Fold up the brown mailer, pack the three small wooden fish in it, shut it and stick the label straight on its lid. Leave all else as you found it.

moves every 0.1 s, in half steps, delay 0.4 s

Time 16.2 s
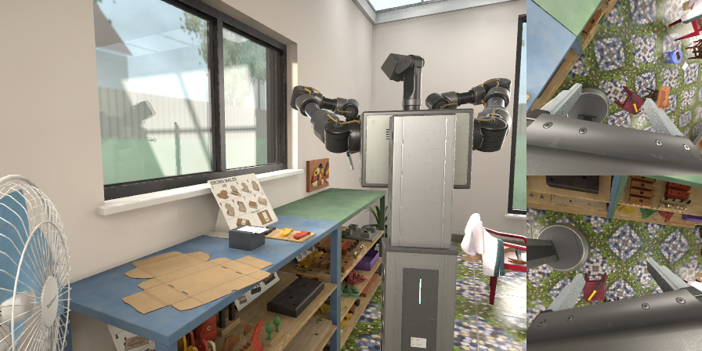C505 R683530666486597520521483596110e749450632 L626531686529594519596473489110e546449672

B498500498
B492500501
R500498497 B484500502
B476500503
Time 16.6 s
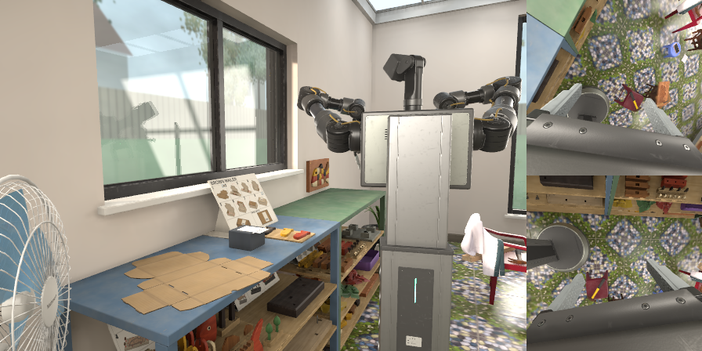C505 R691530662488597521529483594110e754450624 L636531687530594517594473482110e555449679

B468500503
B461500504
B455500504
B448500504
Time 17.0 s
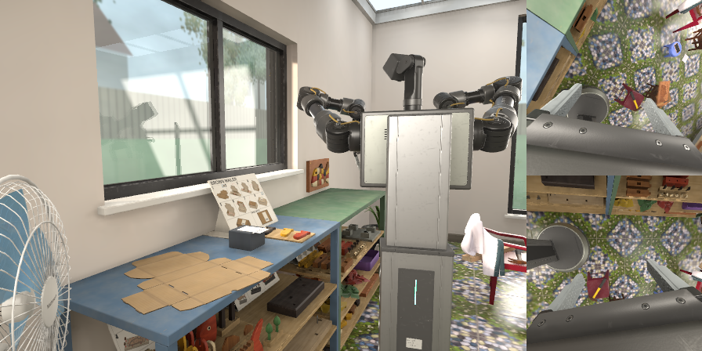C505 R690531660488597521529483594110e753450620 L635532685530594517595473482110e554449676

B443500504
B439499505
B434499505
B430499504
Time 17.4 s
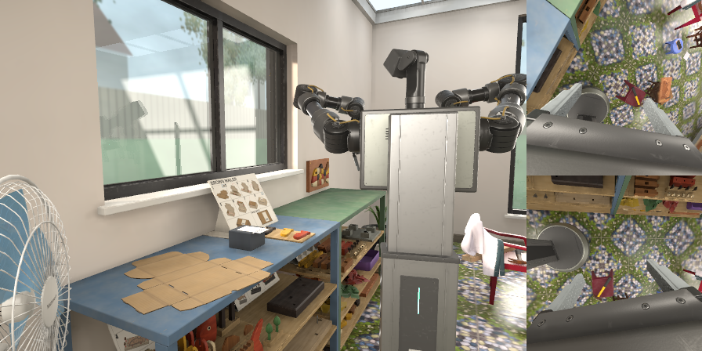C505 R685531645488597521528483594110e748450606 L629531670530594517595473483110e549449660

B428500502
B426500504
B426500504
L501500498 B426499506
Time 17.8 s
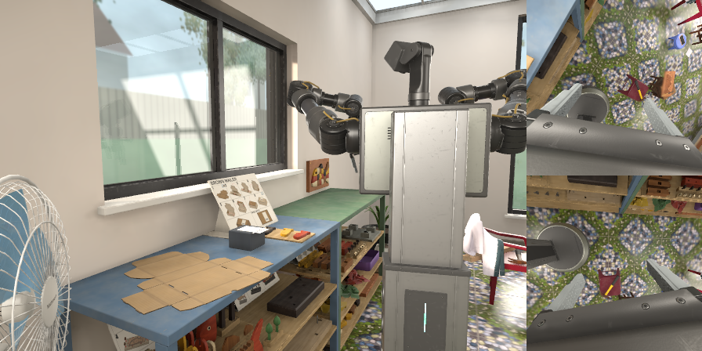C505 R675531618487597521526483595110e740450584 L619531641530594518595473485110e540449634

B427499505
B429500504
B432500503
B434500504
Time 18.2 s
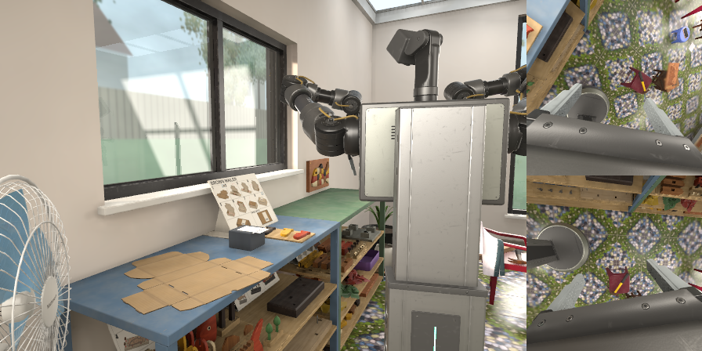C505 R665530588487597521525483595110e731450555 L609531611530594518595473486110e530449604

B439500505
B444500504
B450500504
B457500503
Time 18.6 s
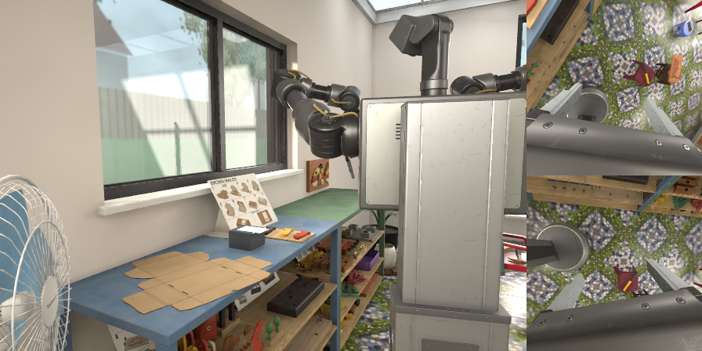C505 R656530560487597521524483596110e722450528 L600531582529594519595473487110e521449574

B463500502
B469500502
B477500502
B486500501
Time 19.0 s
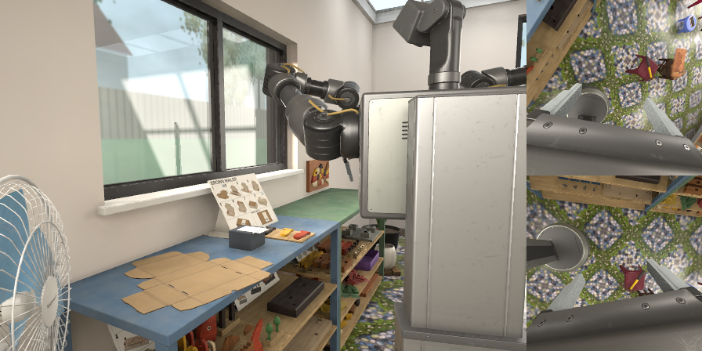C505 R649530538487597521523483596110e716450506 L593531560529594519595473488110e514449550

B493500501
B499500503
B502500509
B505500518
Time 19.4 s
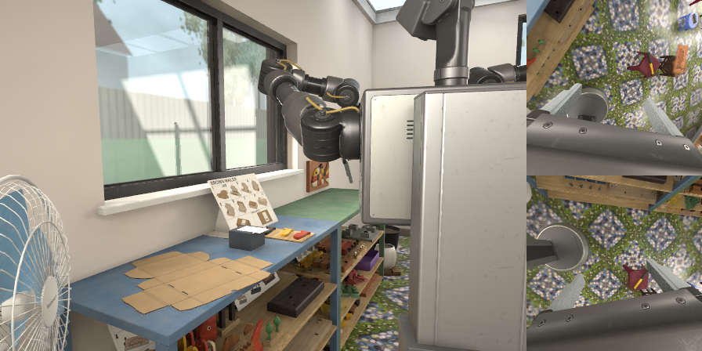C505 R646530527487597521522482596110e712450493 L589531548529594519596473489110e510449536

B506500527
R496498499 L496500499 B508500535
L494500501 B509500542
R496500502 B511500549
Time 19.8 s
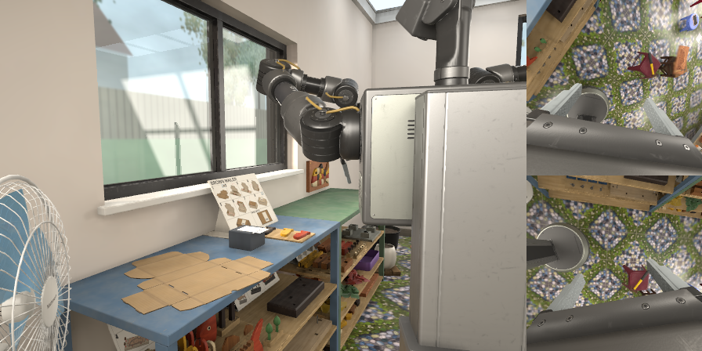C505 R645530528486597520521483596110e711450493 L587531548529594519596473490110e509449534

B512500557
B513500563
B515501569
B516501573
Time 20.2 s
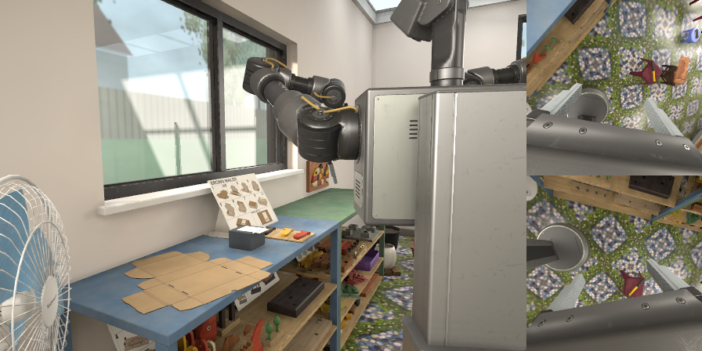C505 R633530536484597519510483598110e704450507 L574531550526594522596473501110e499449528

R497500500 B517501577
L497500500 B517501580
B518501583
B518501586
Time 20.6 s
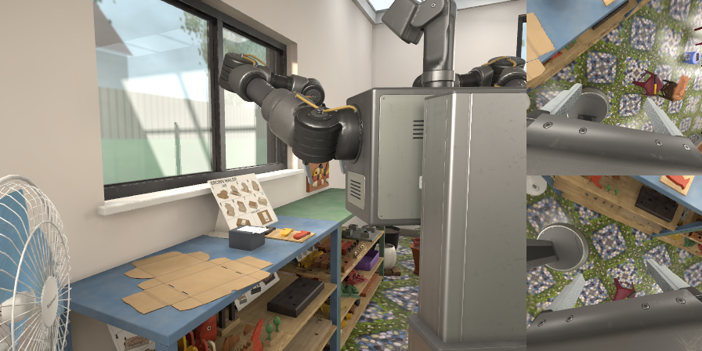C505 R612530547481597515491483598110e688450531 L551531550522594527594473519110e482449514

L500500497 B519501587
B519501587
B519501586
B518501584
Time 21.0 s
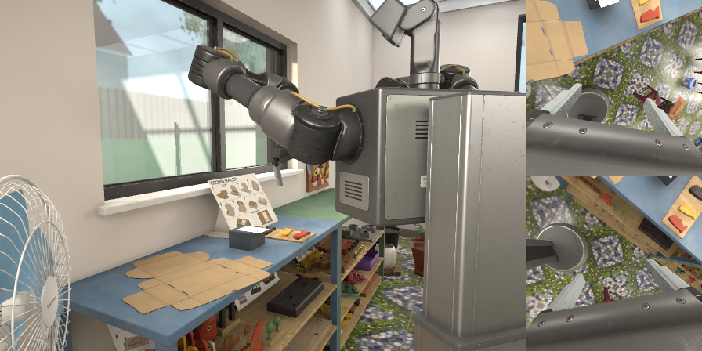C505 R583530555478597510469483593110e661450557 L524531543515594531587473540110e465449493

B517501582
B516501578
B516501574
B515501569
